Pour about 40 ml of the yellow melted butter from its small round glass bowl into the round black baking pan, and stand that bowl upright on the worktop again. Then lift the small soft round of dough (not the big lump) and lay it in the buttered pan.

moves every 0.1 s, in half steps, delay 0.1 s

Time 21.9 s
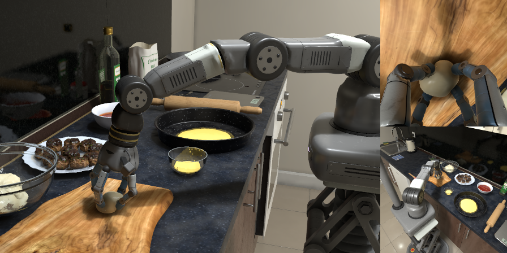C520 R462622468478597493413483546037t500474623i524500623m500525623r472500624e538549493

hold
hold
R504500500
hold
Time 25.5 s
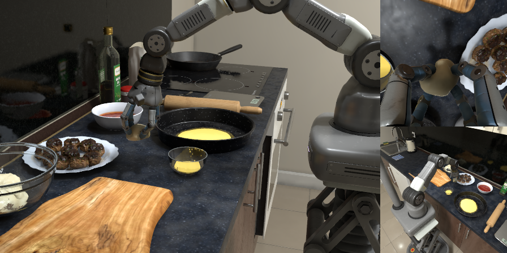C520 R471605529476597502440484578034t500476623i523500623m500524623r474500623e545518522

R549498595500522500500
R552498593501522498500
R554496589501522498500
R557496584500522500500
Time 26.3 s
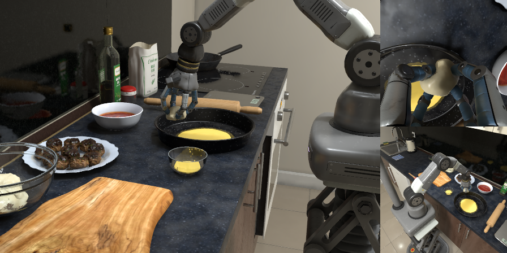C520 R494605569478597510470483594034t500476623i523500623m500524623r474500623e557509539

R571506565500522500500
R567520555500520500500
R557538545501518498500
R540554530501512498500
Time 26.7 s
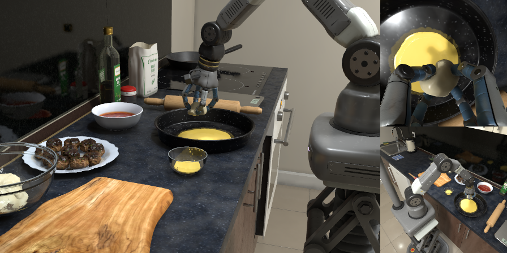C520 R509607583480597513486484598034t500476623i523500623m500524623r474500623e563507545

R525560517502506501500
R512554507
R504542500r504500499
R501528498
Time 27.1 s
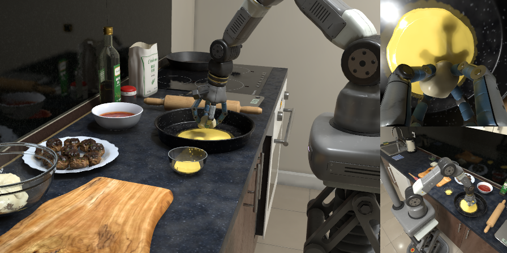C520 R515620588481597515491483598034t500476623i523500623m500524623r474500623e561513551

R501516498500500500500
R503508499
R502504501
R502502501
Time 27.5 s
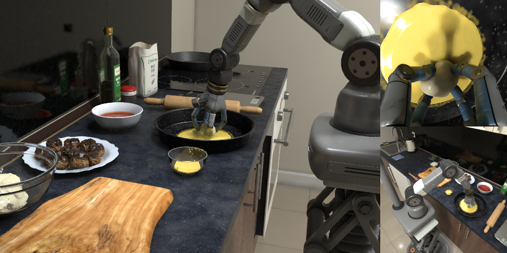C520 R515624588481597515491483598034t500476623i523500623m500524623r474500623e559516552

hold
hold
hold
hold
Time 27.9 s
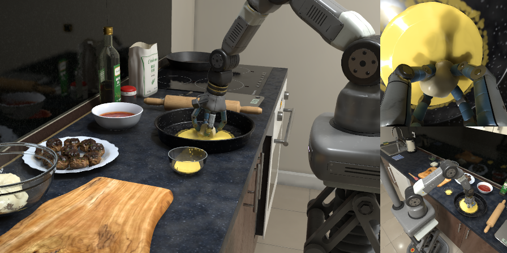C520 R515625588481597515491483598034t500476623i523500623m500523623r474500623e559516552

hold
hold
hold
hold
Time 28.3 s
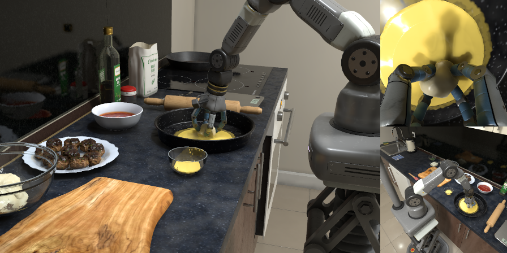C520 R515625588481597515491483598034t500476623i523500623m500523623r474500623e559516552

Rt500497501i504500500m500503501r498500500
Rt500485501i516500501m500515501r487500500
Rt500477500i524500500m500523501r479500500
Rt500479500i522500500m500522500r480500500
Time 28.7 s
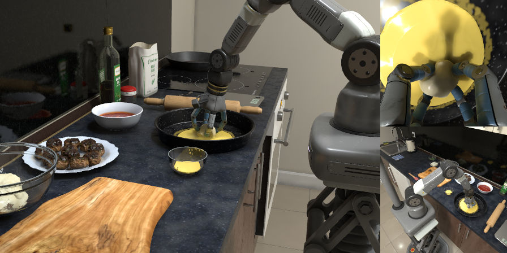C520 R515625588481597515491483598042t500472624i527500623m500527623r471500623e559516552

Rt500488499
hold
hold
hold
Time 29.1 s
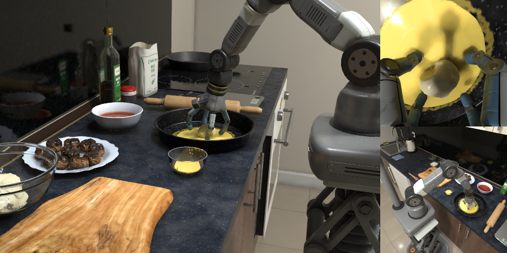C520 R515625588481597515491483598083t500452623i548500623m500548623r452500624e559516552

R503494499
R503486499
R503468499
R503448499
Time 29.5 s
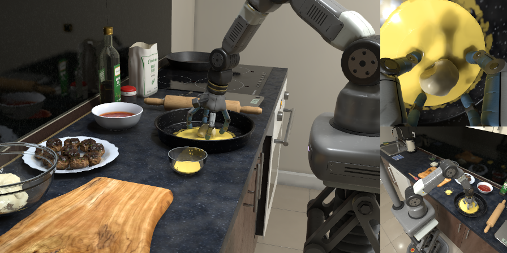C520 R515624588481597515491483598084t500451623i549500623m500549623r452500623e560515552

R503428499
R503416499
R501410498
R500412500
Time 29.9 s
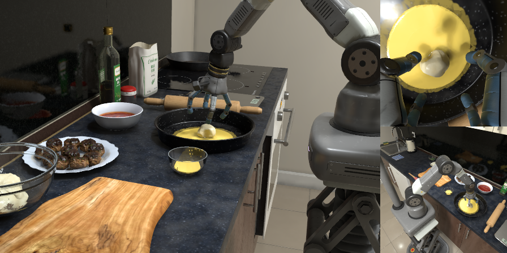C520 R515609588481597515491483598084t500451623i549500623m500549623r452500623e565507547

R502422501
R503436499
R503458499
R502476501
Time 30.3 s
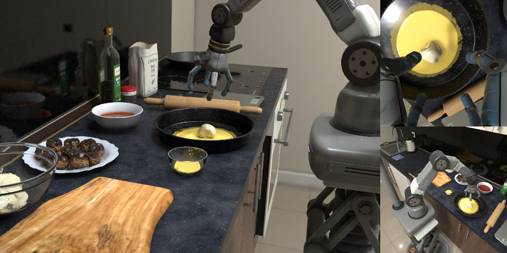C520 R515593588481597515491483598084t500451623i549500623m500549623r452500623e570500543

hold
hold
hold
hold
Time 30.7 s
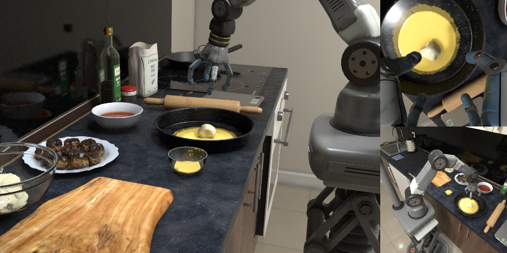C520 R514590588481597515491483598084t500451623i549500623m500549623r452500623e571499542

R503498499
hold
R503498499
hold
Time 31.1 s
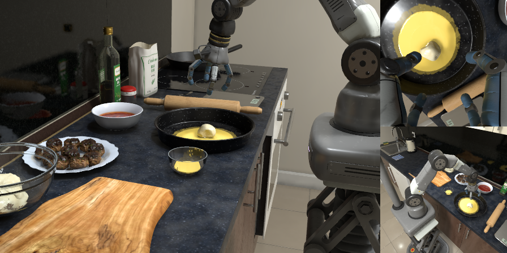C520 R514590588481597515491483598084t500451623i549500623m500549623r452500623e571499542

R503498499
hold
hold
hold
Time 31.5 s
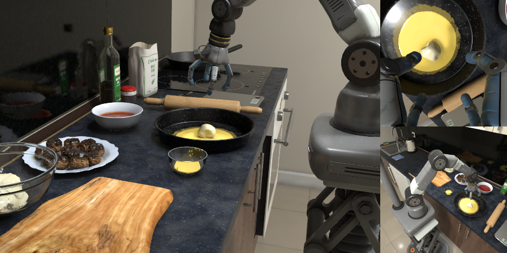C520 R515590588481597515491483598084t500451623i549500623m500549623r452500623e571499542

hold
hold
hold
hold
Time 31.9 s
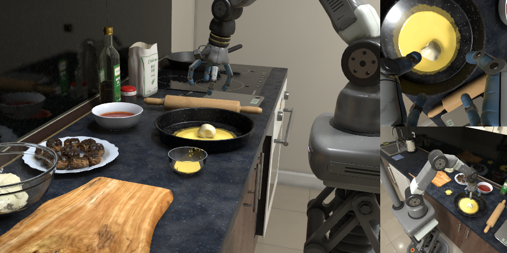C520 R515590588481597515491483598084t500451623i549500623m500549623r452500623e571499542

hold
hold
hold
hold
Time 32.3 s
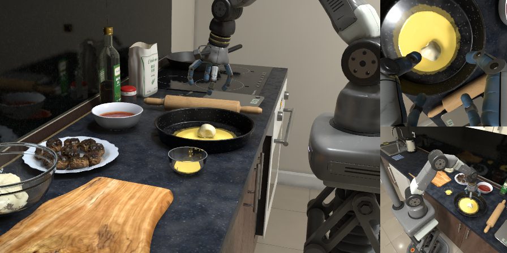C520 R515590588481597515491483598084t500451623i549500623m500549623r452500623e571499542

hold
hold
hold
hold
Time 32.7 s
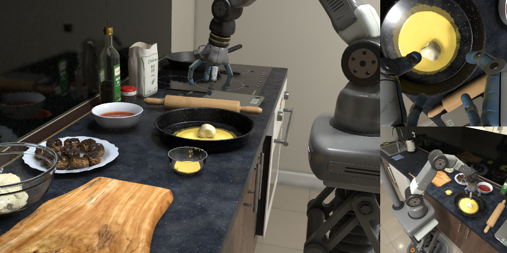C520 R515590588481597515491483598084t500451623i549500623m500549623r452500623e571499542

done
